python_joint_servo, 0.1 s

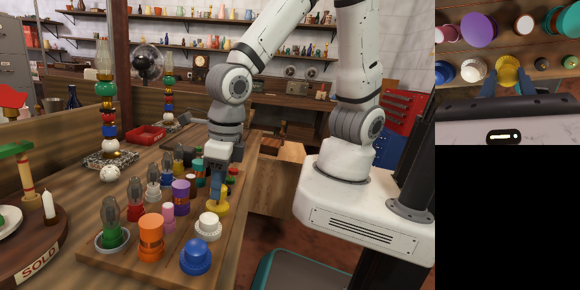R joints -53 21 121 0 38 42, 326 347 80, 0 0 -100, 18 -98 0, 36. Torso joints 384. Camera 167 747 340, 37 -86 -35, -90 -42 9
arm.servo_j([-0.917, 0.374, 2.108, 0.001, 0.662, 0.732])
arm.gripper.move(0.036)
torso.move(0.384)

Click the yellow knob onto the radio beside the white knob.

arm.servo_j([-0.918, 0.387, 2.117, 0.001, 0.640, 0.732])
arm.gripper.move(0.000)
